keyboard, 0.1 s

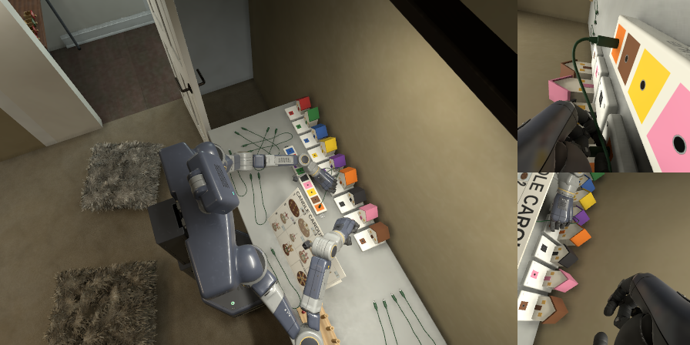R 320 1254 351, 64 76 -10, 14 1 99, 12, tips 17 28 106, 17 66 108, 6 44 74, -10 40 66, -21 39 60. L 342 1582 701, 67 73 13, -38 18 91, 0, tips 14 -38 105, 18 -59 110, 7 -45 63, -10 -44 56, -22 -42 51. Base. Camera 1607, -3 89 45, 100 3 0

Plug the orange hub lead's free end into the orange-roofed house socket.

R> d1 L> d1 r2 thumb -1 10 8 index -2 -11 9 middle 0 0 3 ring 0 1 3 little 0 1 2
